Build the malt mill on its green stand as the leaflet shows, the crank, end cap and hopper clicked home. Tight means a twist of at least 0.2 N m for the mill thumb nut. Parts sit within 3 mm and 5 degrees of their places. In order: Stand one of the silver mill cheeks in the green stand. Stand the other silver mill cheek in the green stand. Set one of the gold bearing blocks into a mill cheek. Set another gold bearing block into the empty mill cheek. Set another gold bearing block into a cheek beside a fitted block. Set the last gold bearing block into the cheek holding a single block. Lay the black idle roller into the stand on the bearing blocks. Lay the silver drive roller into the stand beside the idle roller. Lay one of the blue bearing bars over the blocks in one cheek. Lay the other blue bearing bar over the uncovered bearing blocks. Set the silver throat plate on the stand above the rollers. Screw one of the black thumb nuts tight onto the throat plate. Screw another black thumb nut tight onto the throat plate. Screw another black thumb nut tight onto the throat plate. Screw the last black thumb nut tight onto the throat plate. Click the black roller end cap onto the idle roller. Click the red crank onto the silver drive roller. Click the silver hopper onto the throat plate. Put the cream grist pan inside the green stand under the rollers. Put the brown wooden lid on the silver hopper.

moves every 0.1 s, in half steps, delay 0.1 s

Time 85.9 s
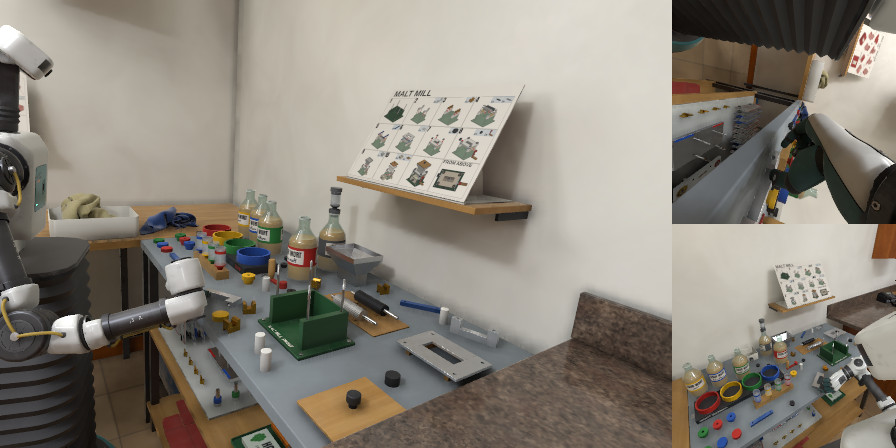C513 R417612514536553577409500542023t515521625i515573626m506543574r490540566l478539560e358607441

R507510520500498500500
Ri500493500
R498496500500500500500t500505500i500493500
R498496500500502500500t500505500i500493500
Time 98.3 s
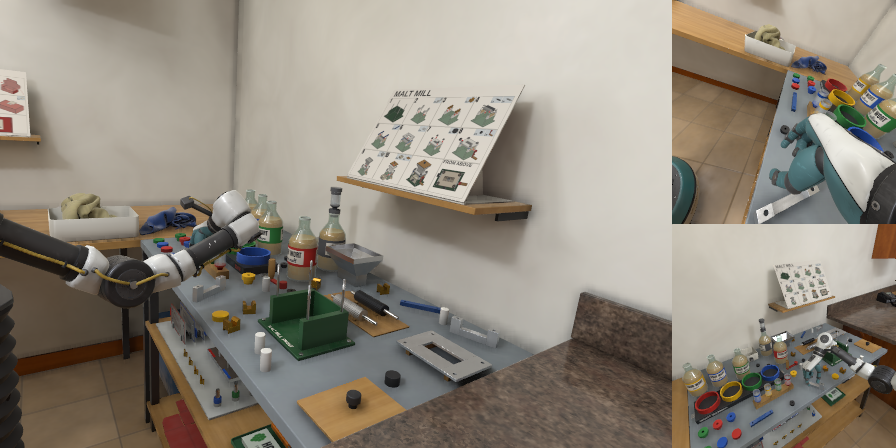C513 R406594526467594491455492589022t515521625i515572626m507544574r490541566l478540559e399580449

B474460555
B476463551
B477464549
B479468545
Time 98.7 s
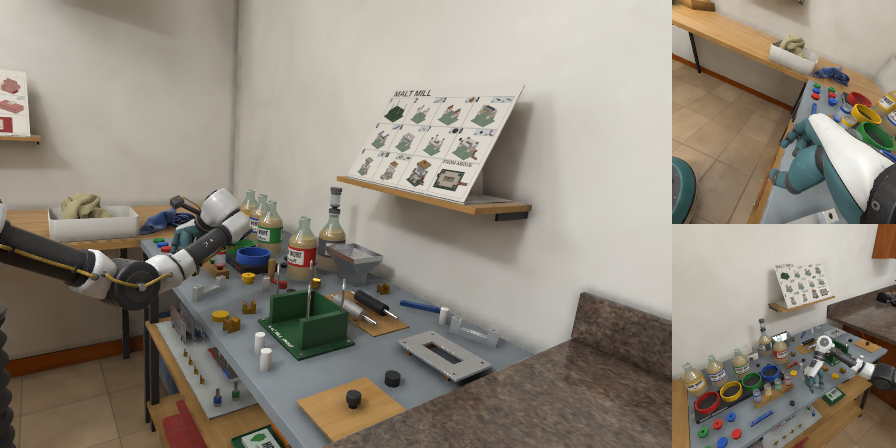C513 R397593523469594486441492580022t515521625i515572626m507544574r490541566l478540559e402580446

B480470542
B482474536
B484477533
B487480528
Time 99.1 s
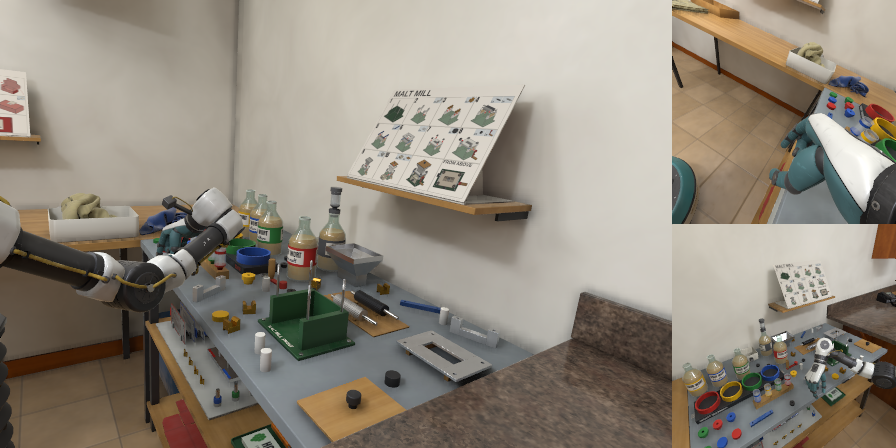C513 R390593520471594482431492572022t515521625i515572626m507544574r490541566l478540559e405580444

B489484522
R498498500 B492488517
B494492512
B497496506
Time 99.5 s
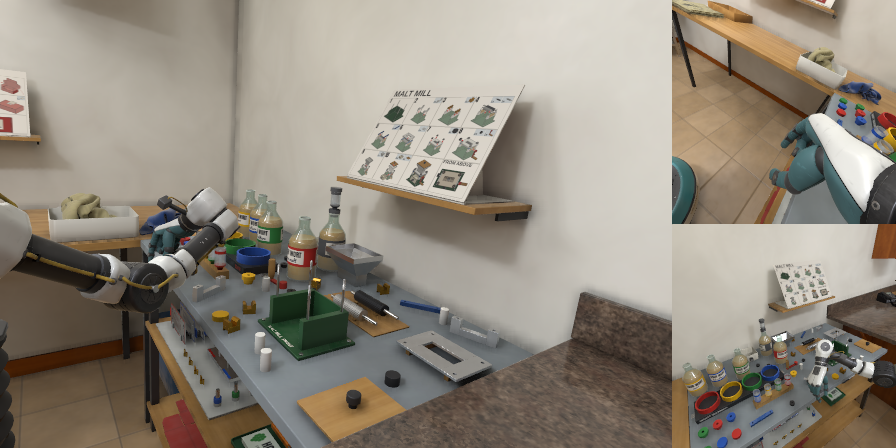C513 R387594518472594480426492567022t515521625i515572626m507544574r490541566l478540559e406580443

hold
hold
hold
hold
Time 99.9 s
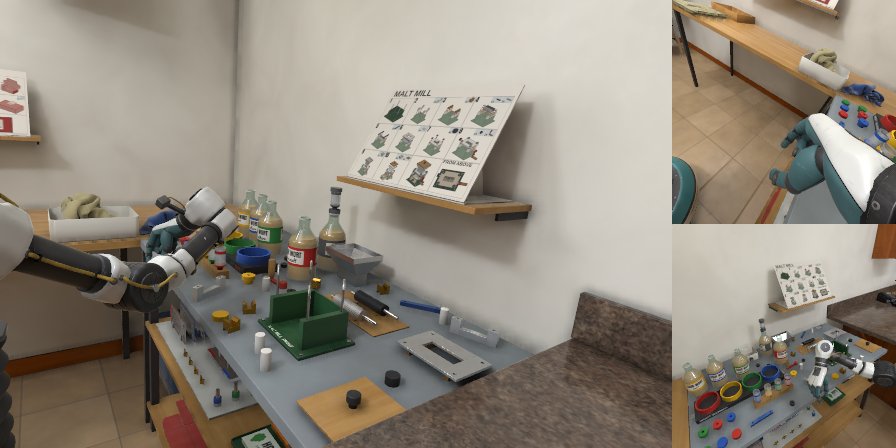C513 R386594518473594480426493566022t515521625i515572626m507544574r490541566l478540559e406580443

hold
Rt500499500i500502500m499500501
Rt500492501i501510501m499501512
Rt500481501i503521501m498513534
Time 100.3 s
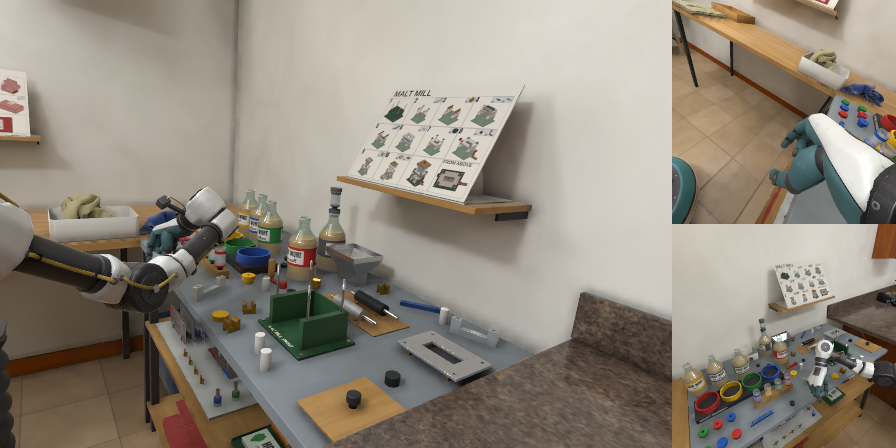C513 R386594517472594480426492566022t515521625i515573626m506544574r490541566l478540559e406580443

Rt500472499i504524500m498543547
Rt500474498i506523498m500557538
Ri506514497m502543518
Rm502525502
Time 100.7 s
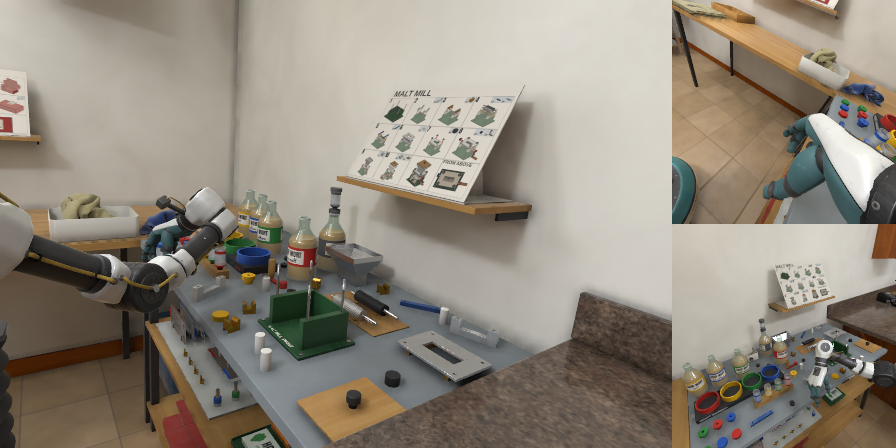C513 R386594518473594480426492566080t515495625i520599626m504579623r490541566l478540559e406580443

Rm501511499
hold
hold
R526484503510494491500t500512501i500487501m500491500
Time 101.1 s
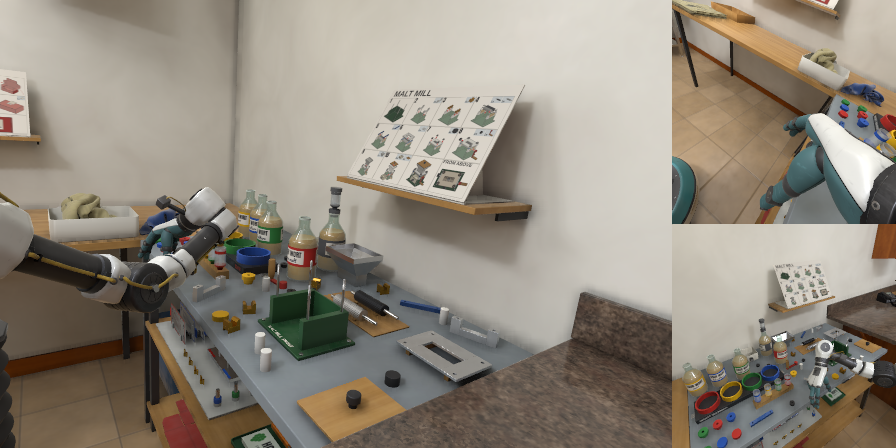C513 R386594518472594480426492566096t515488623i524606624m506605625r490541566l478540559e406580443

R558474505521486485500t500516501i500483501m500488500
R593480507533478476500t500515501i500485501m500488500
R608504506536472470500t500512500i500487500m500488500
R608530502534472468500t500513500i500487500m500488500
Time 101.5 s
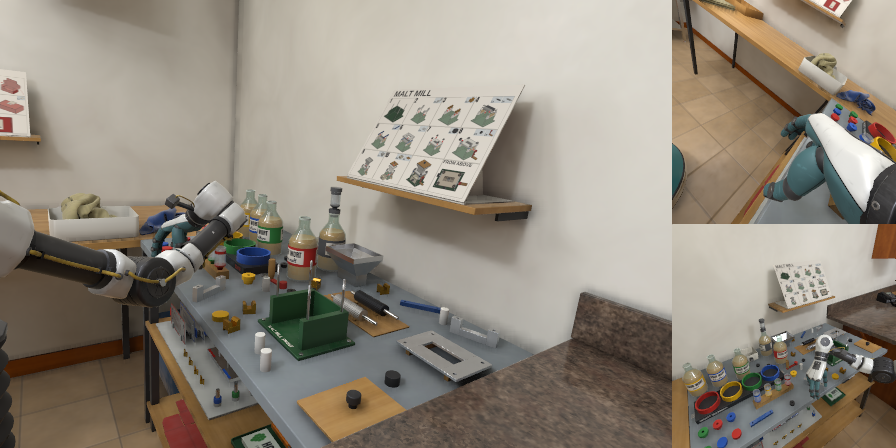C513 R399591519485599493418492557073t515504624i524589625m506594625r490541566l478540559e414575442

R596548501529476472500t500513500i500488500m500488500
R572552496521482479500t500512500i500488500m500488500
R548542495513486483500t500510500i500495500m500488500
R522524495507492490500t500502500i500495500m500493500
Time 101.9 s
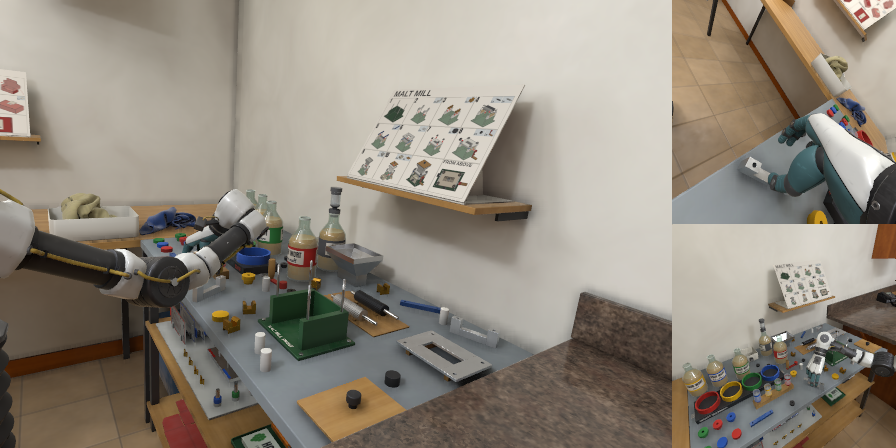C513 R418601520502600509410498543043t515518624i524574625m506578625r490541566l478540559e419576438

R506506498t500502500m500495500
Rm500499500
Rt501509498i499496499m500496499r500500498l501500499
R498496498t500504499i500498499m500498499r500499500l501499500
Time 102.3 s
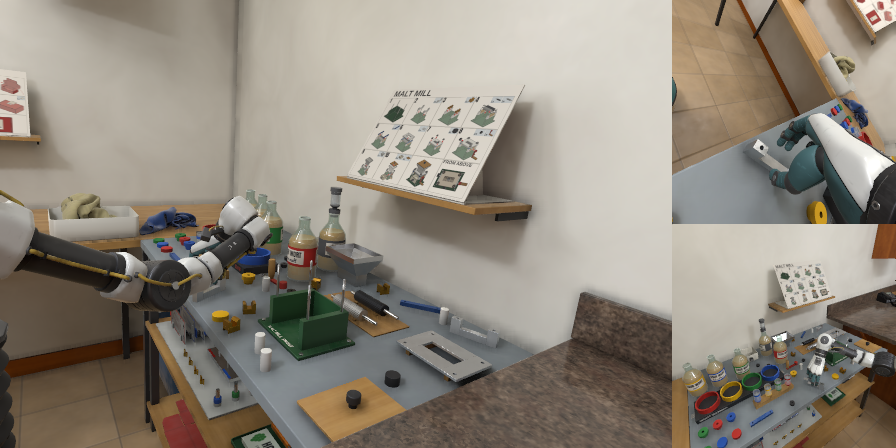C513 R420603520505599512409500540035t515521624i524571625m506572625r490541566l478540559e419576438

Rt501511498i500494499m500494499r500500498l500500499
Rt499500500i500500501m500499500r500500501l500500501
Rt499496501i500503501m500501501l500500501
hold
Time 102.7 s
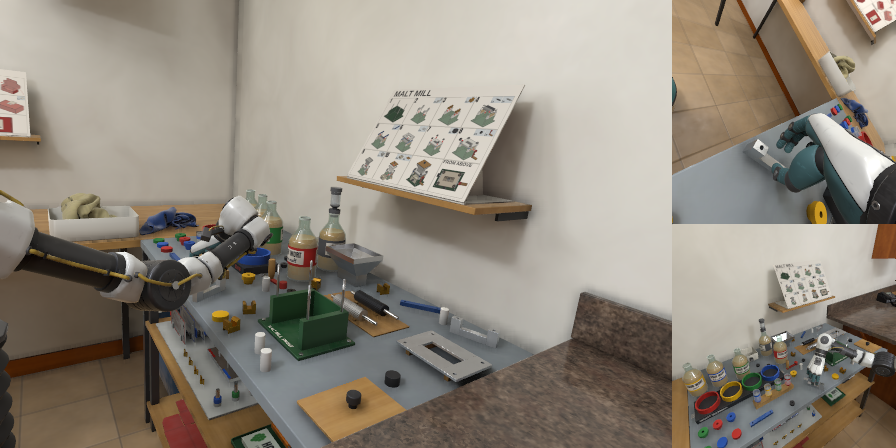C513 R420603520505599511409500541024t515529623i523567625m506568624r490540565l479539559e419576438

Rt500496501
hold
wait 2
R500518500500502500500
R500538502500504500500
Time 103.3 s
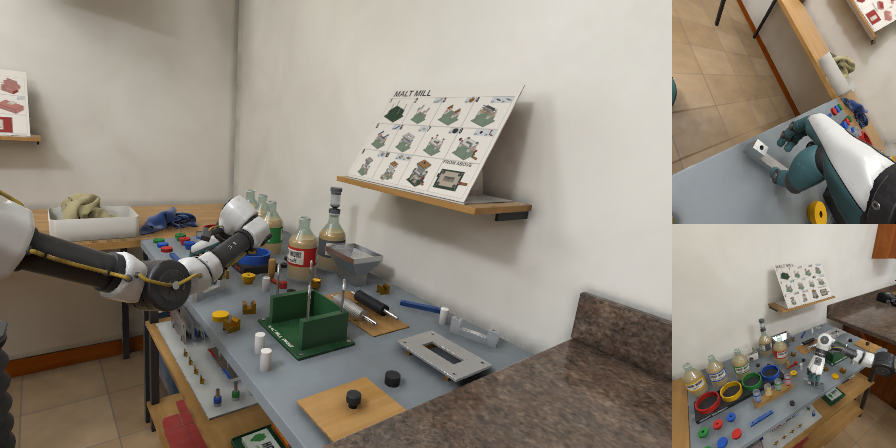C513 R420603520505599511409500541032t515523624i524571625m506570625r490540566l479539560e419576437

R500548502
R500540502t500505500i500495500m500495500
R498522500
R498508500t500505500i500495500m500495500
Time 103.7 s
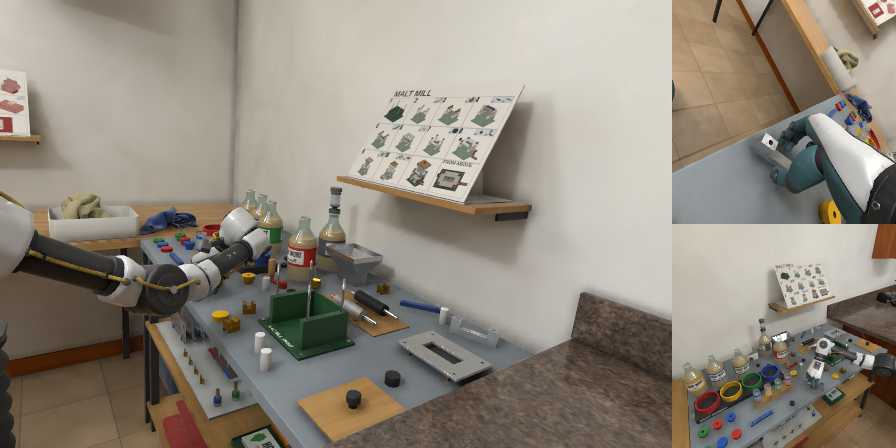C513 R420612521505599511409500542028t515525624i524568626m506568625r490540566l479539560e418579437

Rt500504500i500495500m500495500
R498496498t500504500i500495500m500495500
Rt500504500i500494500m500495500
Rt500504500i500494500m500495500
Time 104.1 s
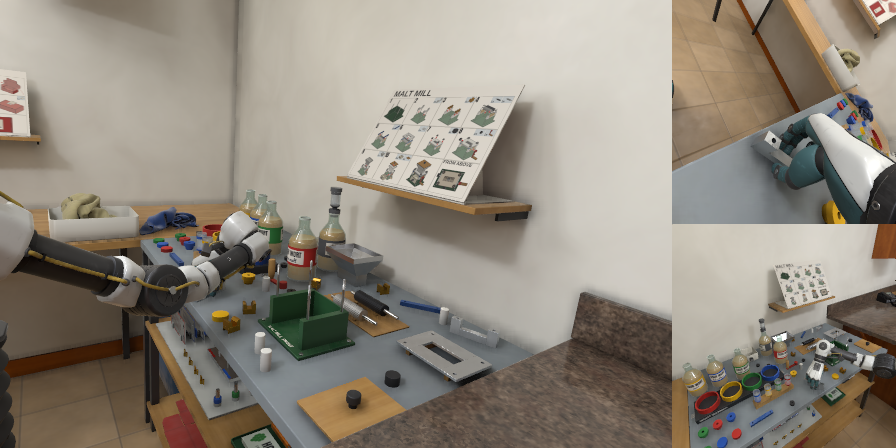C513 R420612521505599511409500542016t515531624i524562626m506561625r490540566l479539560e418579437

Rt500502500i500494500m500497500
Rt500504499i500497499m500497499
Rt501515495i499494497m500494496r500500498l500500498
Rt502525490i498490495m500489494r500500497l501500497
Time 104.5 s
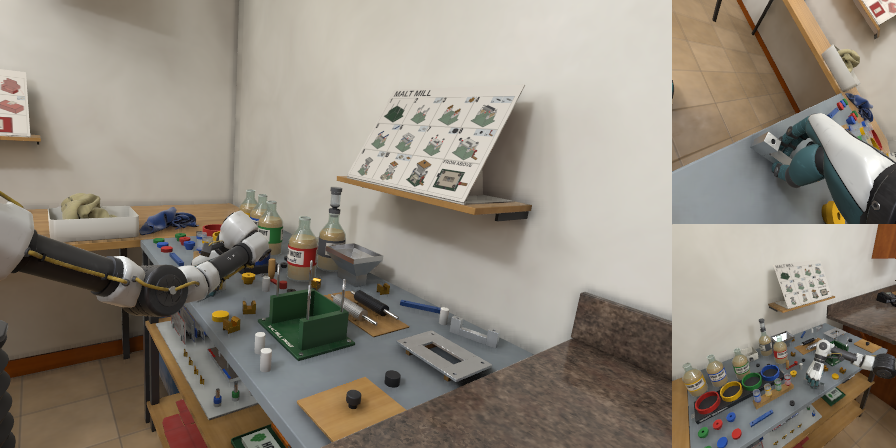C513 R420612521505599511409500542013t515531625i524559626m506559626r490540566l479539560e418579437

Rt503527489i497488495m499488494
R500484498i497487495m499487494r500500497l501501497
R502464498r500500497
R522444495500506498500i498486495l500500498
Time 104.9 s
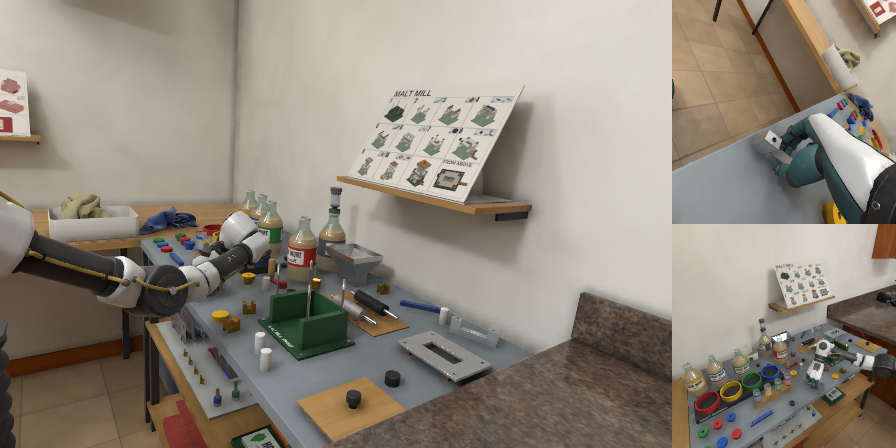C513 R421611521505599511409500542010t515534624i523559625m506559625r490540562l479540556e419578437

R553436487500512498500r500500497l500500498
R585432477500520496500
R602426468500524496500r500501497l500501498
R608420462500526498500
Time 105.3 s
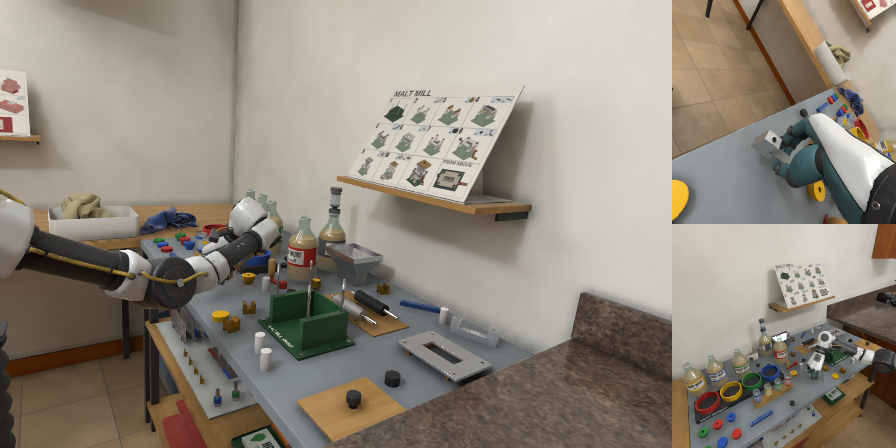C513 R433600518508599510414501550010t515534624i523559625m507559625r490540559l479540554e426572434

R608418456500526498500
R605418450500528498500r500501498l500501498
R605416444500530500500
R601418438500530500500
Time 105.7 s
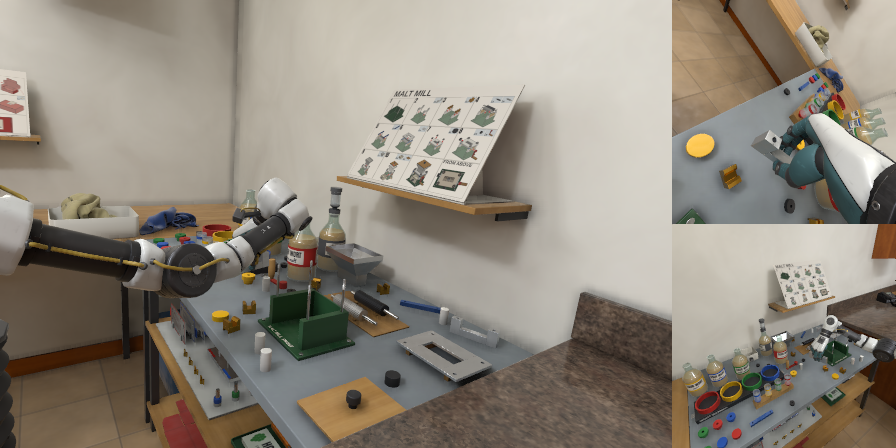C513 R452587511510599509423502564010t515534624i523559625m507559625r490541557l479541552e435564430

R597422435502528502500r499501499
R588434433502528502500
R576452434502526502500
R553476449502518500500
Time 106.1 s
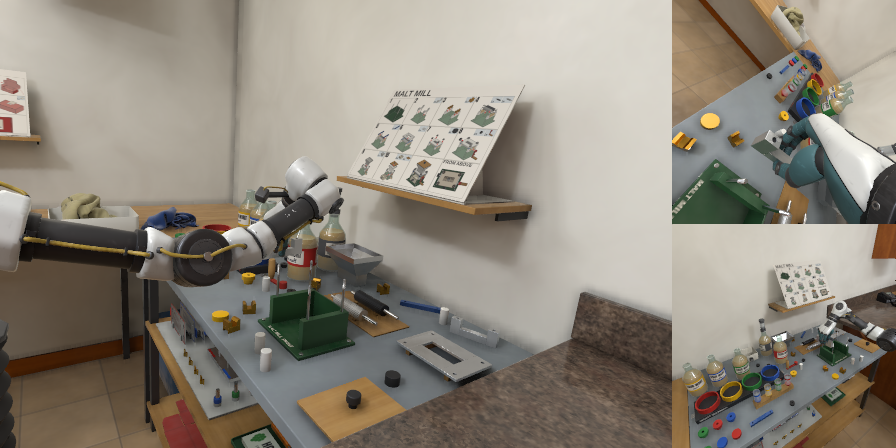C513 R472572498510599508437500578010t515534624i523559625m507559625r490542556l478542551e444556421

R528506470500510500500
R507518490
hold
R496500498
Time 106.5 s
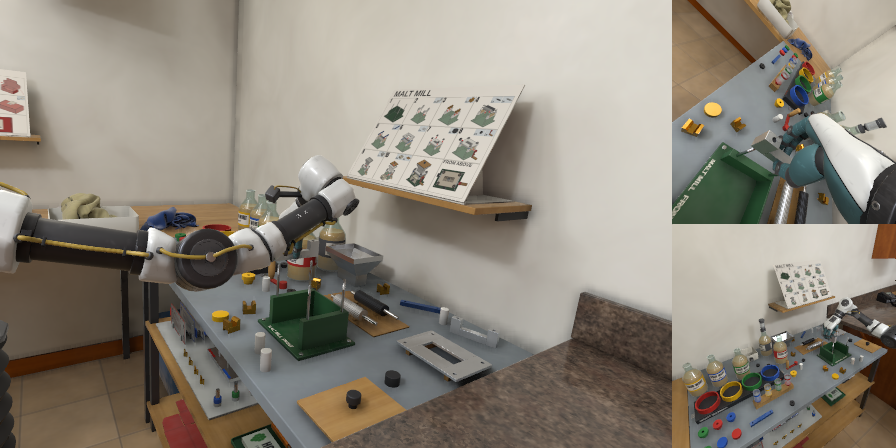C513 R480572491510599507444500583010t515534624i523559625m507559625r490542556l478542551e447555415

R496496496
hold
hold
hold
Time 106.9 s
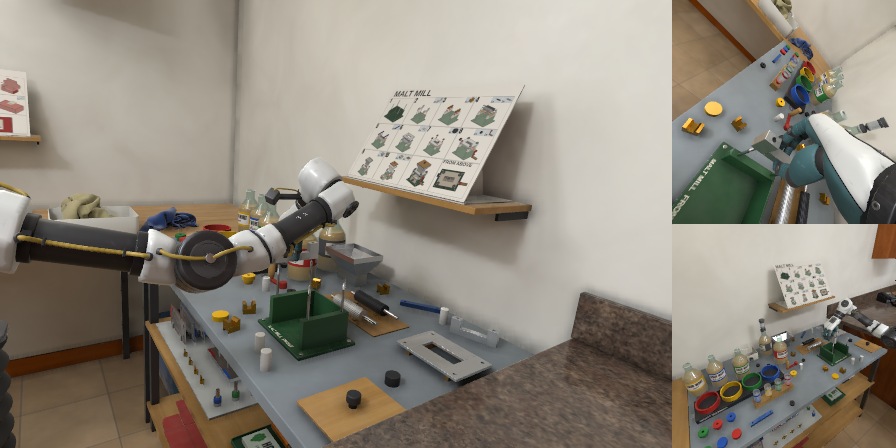C513 R480573491510599507444500583010t515534624i523559625m507559625r490542556l478542551e447555415

hold
R496496496502498502500
R498498494504496502500
R498502494
R498504496
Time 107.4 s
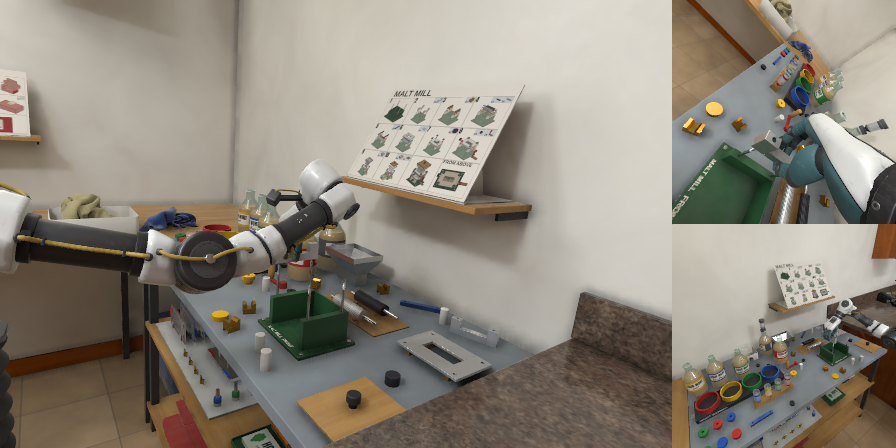C513 R480573491509599509443498582010t515534624i523559625m507559625r490542556l478542551e447556414

R498504496
R498504496
R496506496
R496508498
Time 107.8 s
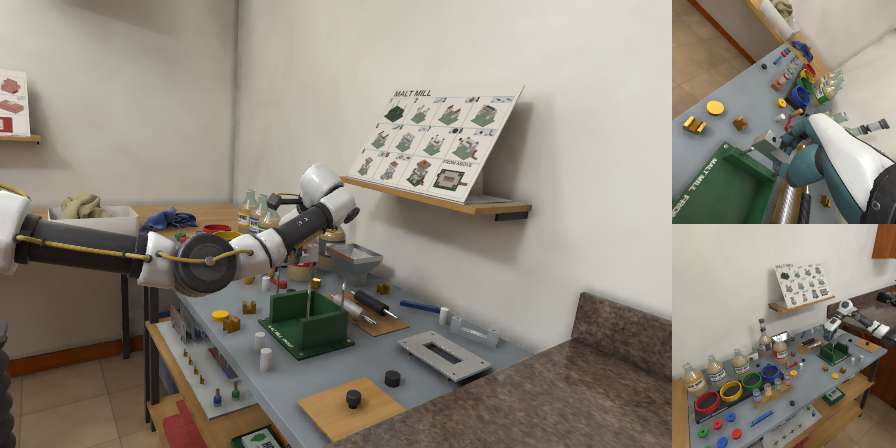C513 R480575491509599509443498582010t515534624i523559625m507559625r490542556l478542551e447556414

R498508498
R498508498
R496508498
R498510498
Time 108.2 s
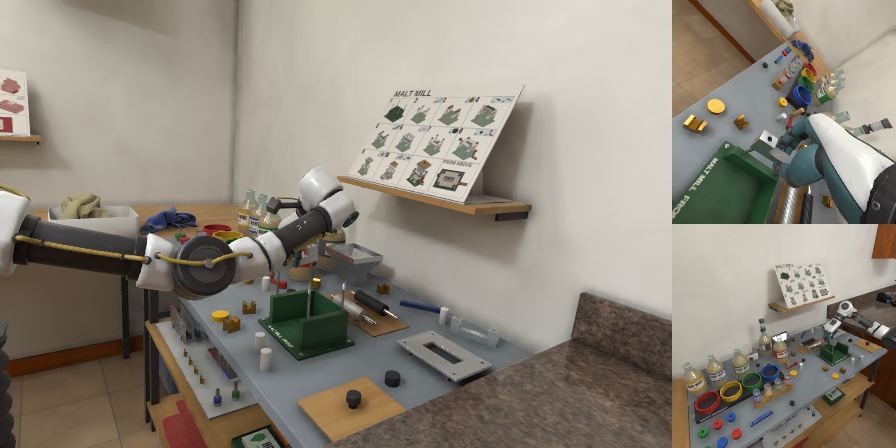C513 R480576491509599509443498582010t516534624i523559625m507559625r490542556l478542551e447557413

R498496498500500500500
hold
hold
hold
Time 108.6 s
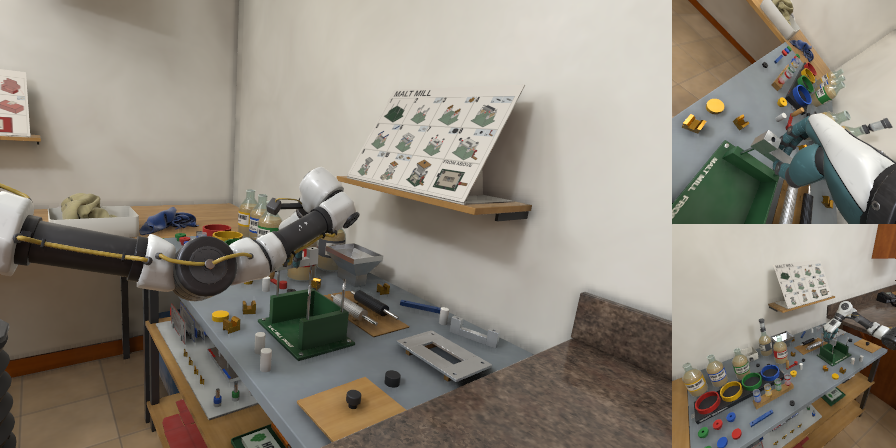C513 R480577491509599509443498582010t515534624i523559625m507559625r490542556l478542551e447558413

hold
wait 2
R496494498498500502500
R496492500496502506500
R496494500
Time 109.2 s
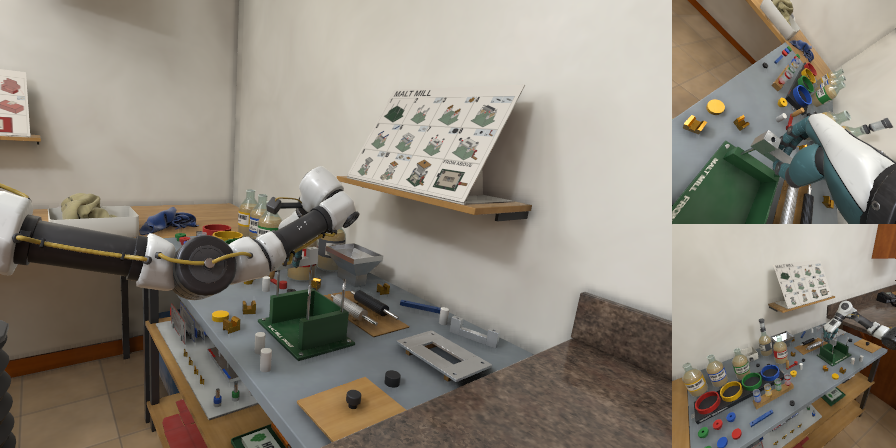C513 R480576491507599508443498582010t515534624i523559625m507559625r490542556l478542551e447557414

R496502498498500502500
R496506498
R498508498
R498508498
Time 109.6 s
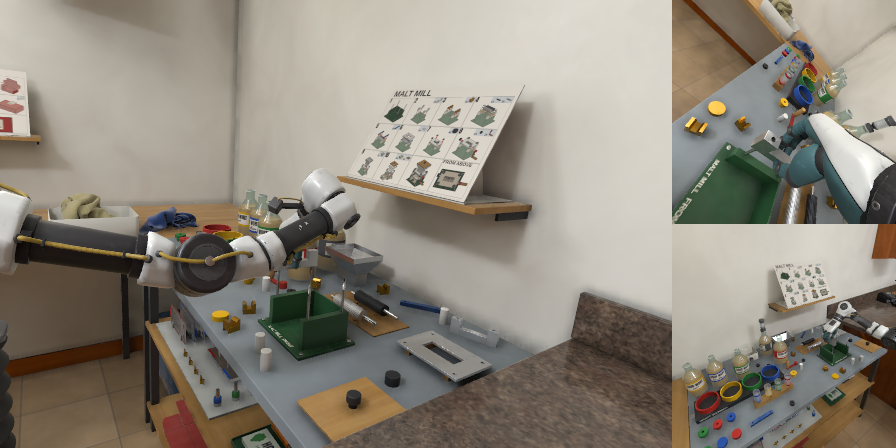C513 R480578491506600507443498582010t515534624i523559625m507559625r490542556l478542551e447557415

R496508498
R496508498
R496506498
R496506498
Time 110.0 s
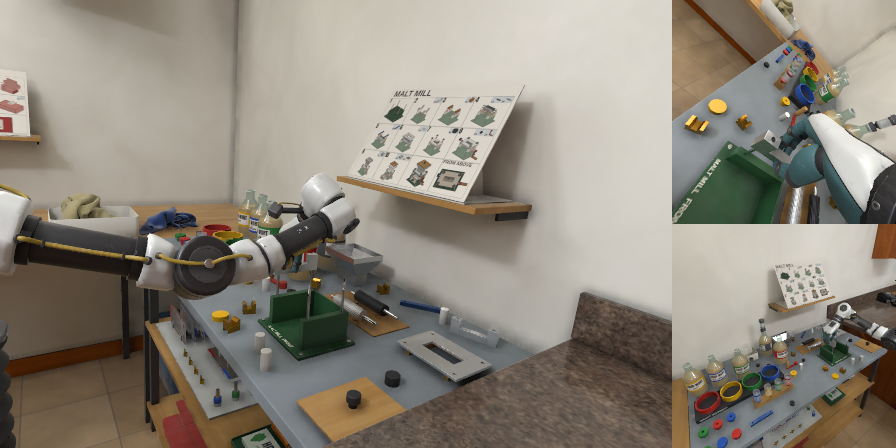C513 R480580491506600507443498582010t515534624i523559625m507559625r490542556l478542551e446558414

R496508496
R496508496
R498508496
R498506498
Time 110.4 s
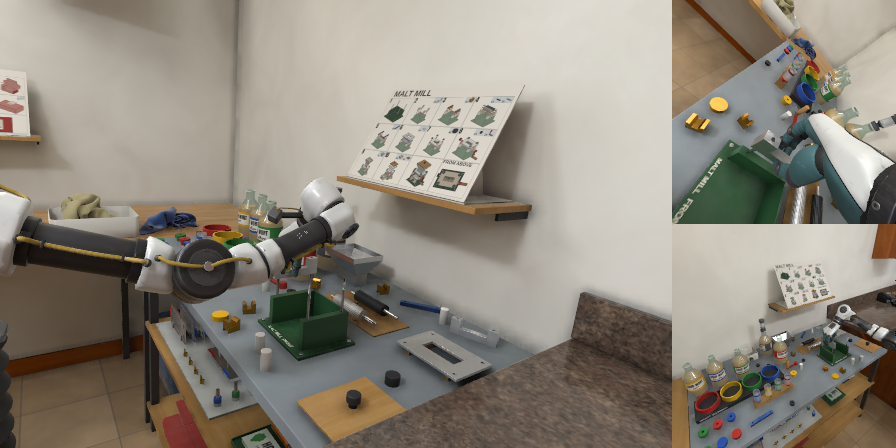C513 R480583491506600507443498582010t515534624i523559625m507559625r490542556l478542551e446559414

R496508498
R496508498
R496508498
R498506498
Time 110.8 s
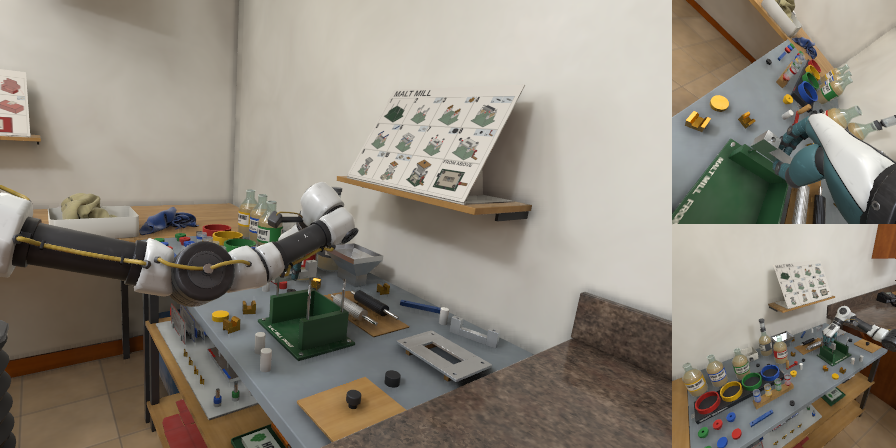C513 R479585491506600507443498582010t515534624i523559625m507559625r490542556l478542551e446560413

R498506498
R496506498
R496508496
R496508496
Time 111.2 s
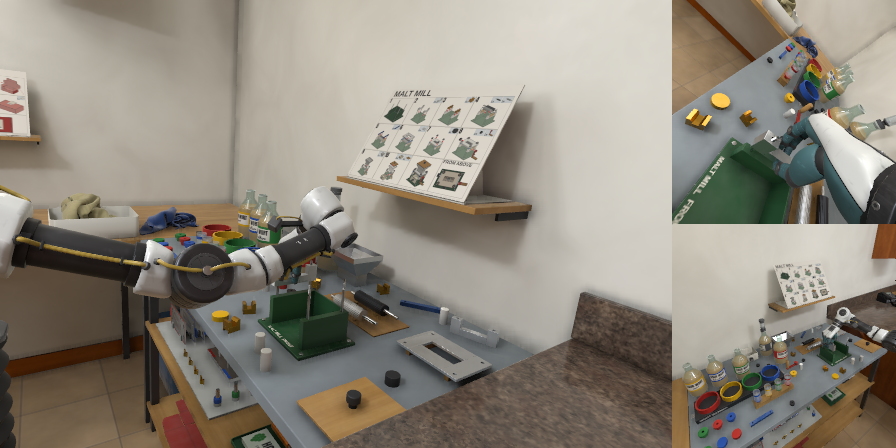C513 R479587491506600507443498582010t515534624i523559625m507559625r490542556l478542551e446561413

R498508496
R496506498
R496506498
R496506498
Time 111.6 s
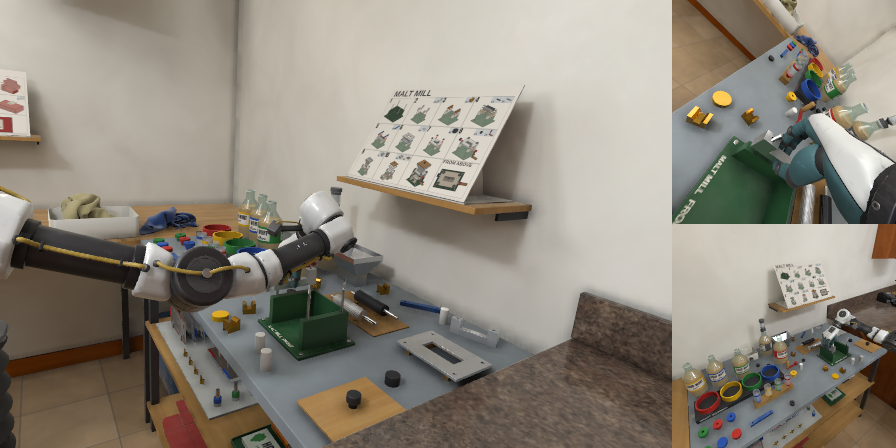C513 R480590491506600507443498582010t515534624i523559625m507559625r490542556l478542551e446562412

R496508498
R496508498
R498508498
R498508498
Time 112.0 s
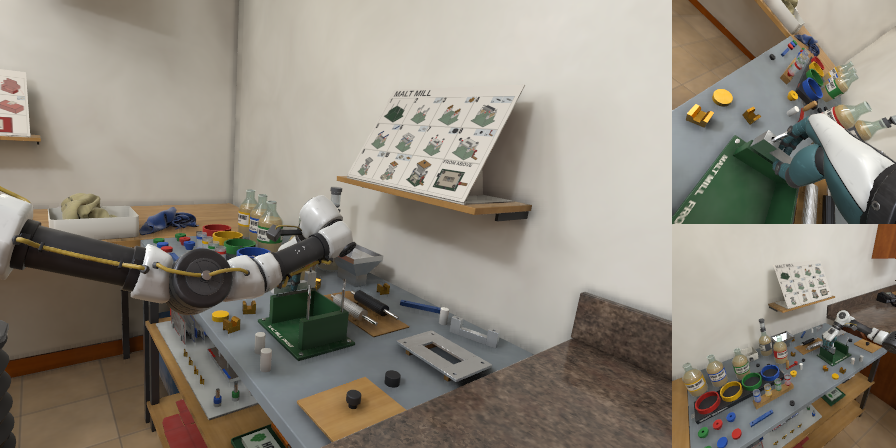C513 R479592491506600507443498582010t515534624i523559625m507559625r490542556l478542551e446563412

R498508498
hold
R496498496
hold
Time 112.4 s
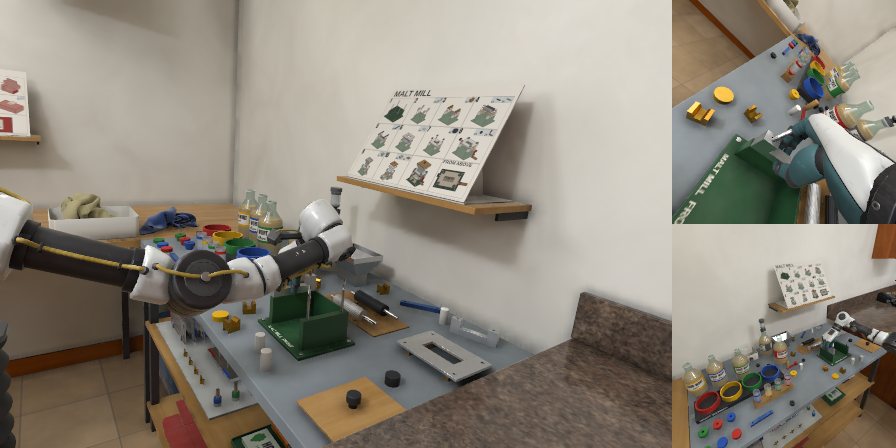C513 R479594491506600507443498582010t515534624i523559625m507559625r490542556l478542551e445564412

hold
Rt502521492i499489496m499489495r500501500
Rt501509497i500495498m499495498
Rt500499500i500501500m500501500r500499500
R498494498t500497500i499503500m500503500r500499500
R498474498t500496500i500505500m501505500
R498448498t500492500i500509500m500508500r500500503l500499503
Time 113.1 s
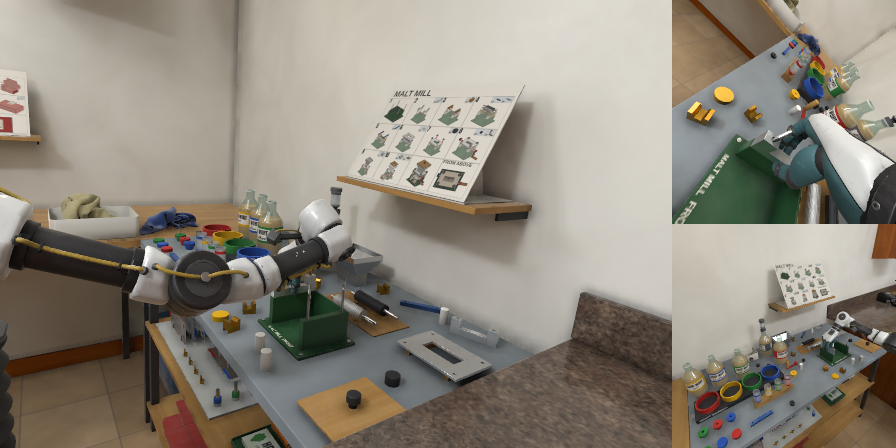C513 R480594491506600507443498582015t515531624i523562626m506562625r490542556l478542551e445563412

R496428498500502500500t500494500i500507500r500499503
R494422496498504502500t500495500i500505500m500505500r500499507l501498506
R491412488492514508500i500502500m500503500l500499504
R491406482485526517500r500500503l500500503
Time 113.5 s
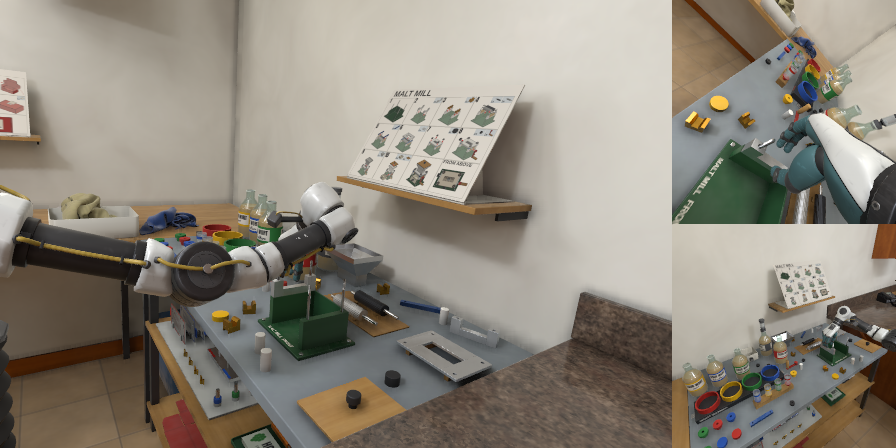C513 R479583491506600507444498583029t515525624i524569625m507569625r490541560l478540554e446559414

R489428475479534523500r500500502l500500502
R486462473475536525500r500500502
R489500477479532521500
R491518482483524517500r500500502l501500501
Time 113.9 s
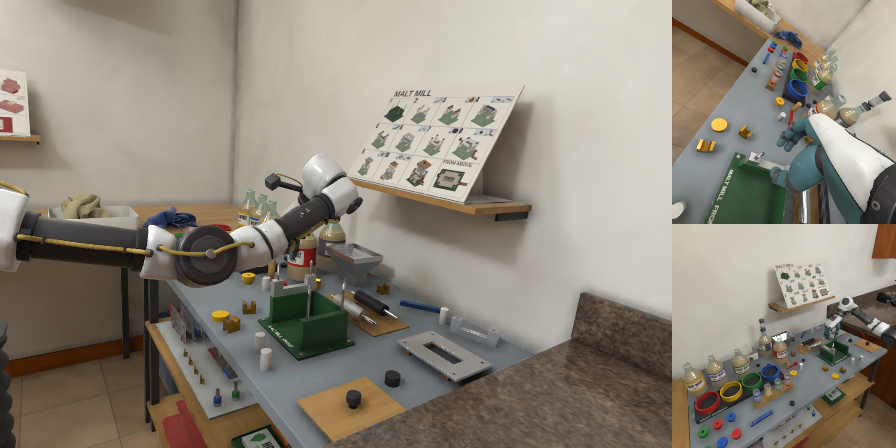C513 R477570487492600494462502592031t515524624i524570626m507570625r490541564l478539558e447553415

R493518488490514509500l501500501
hold
R496496498500500500500
hold
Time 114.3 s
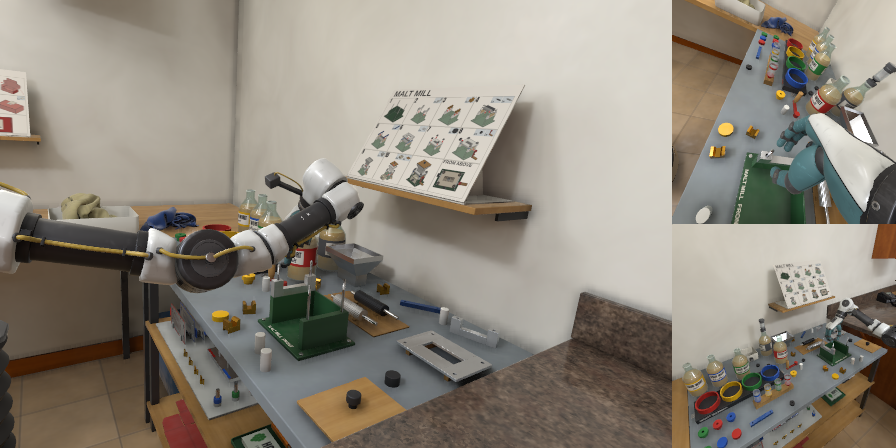C513 R476573484484598488472507596031t515524624i524570626m507570625r490541566l479539559e448554414

hold
hold
B501498499
B504490495
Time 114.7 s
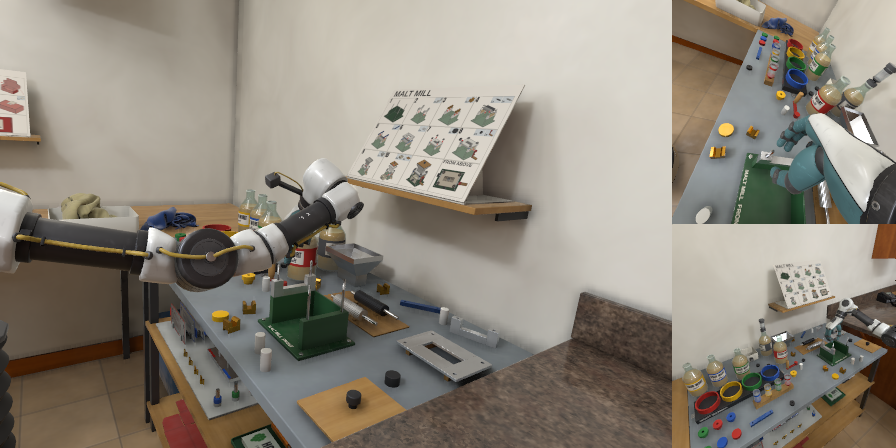C513 R476573485483598488472507596031t515524624i524570626m507570625r490541566l479539559e448554414

B509480489
B514469484
B518460479
B521451475
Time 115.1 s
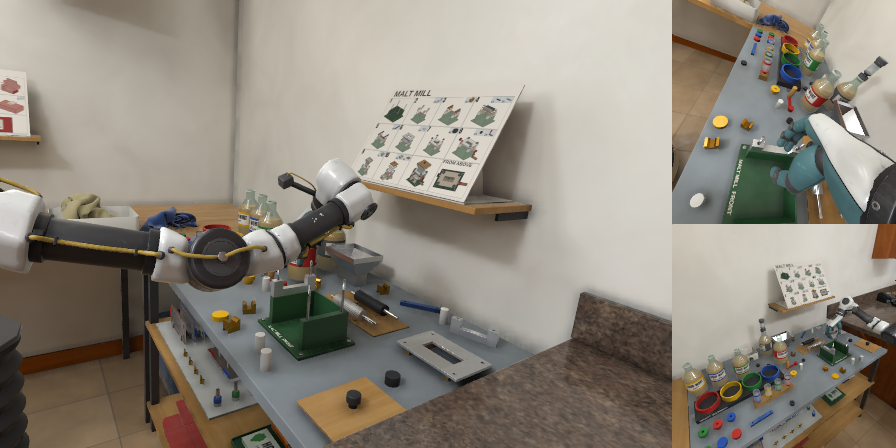C513 R490572481483598489475507597031t515524624i524570626m507570625r490541566l479539559e462554411

B523446472
B524441469
B525439468
B526439468
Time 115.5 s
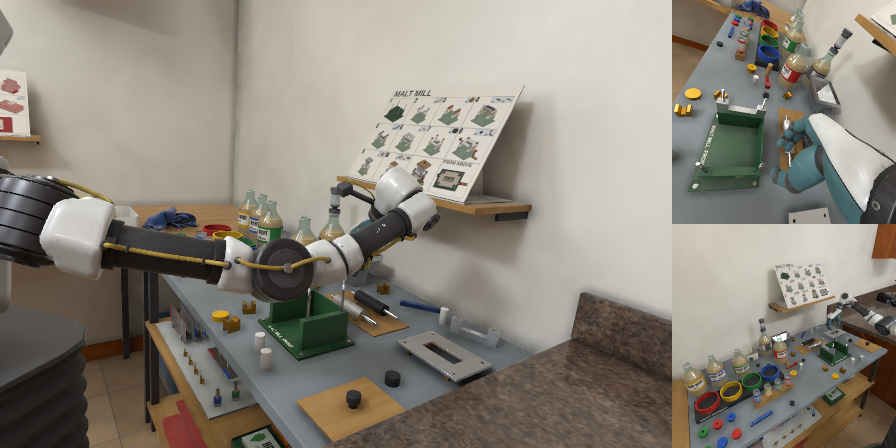C513 R524573472482598490484507598031t515524624i524570626m507570625r490541566l479539559e490554404

B525441469
B523445471
B521451474
B518458477
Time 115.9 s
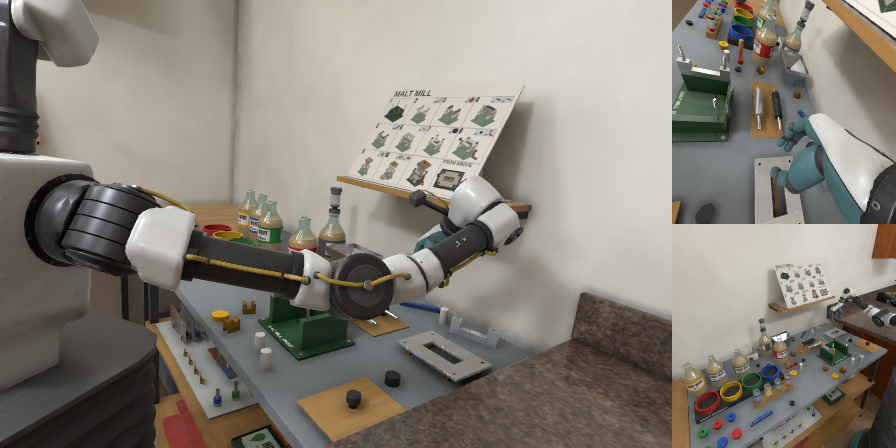C513 R554573461481598492492507599031t515524624i524570626m507570625r490541566l479539559e511554397

B514468483
R490494499 B510478489
B505489494
hold
